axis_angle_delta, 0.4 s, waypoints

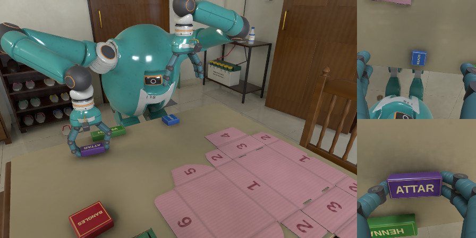R 400 -415 35, 0 -1 -100, -22 -97 1, 69, tips 0 -46 145, 12 41 147, -12 41 147. L 434 -70 216, 0 0 -100, 0 -100 0, 126, tips 0 75 145, 12 -74 147, -12 -74 147. Base. Camera 1090 -557 475, -72 51 -46, 58 82 0

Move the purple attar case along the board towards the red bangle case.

right position: 1.7 -2.3 3.4; rotation: -0.37 -0.93 -0.06 0.1; gripper: 5.4; thumb: 0.0 1.5 -0.1; index: 0.0 -1.2 -0.1; middle: 0.0 -1.2 -0.1
left position: 0.0 0.0 0.1
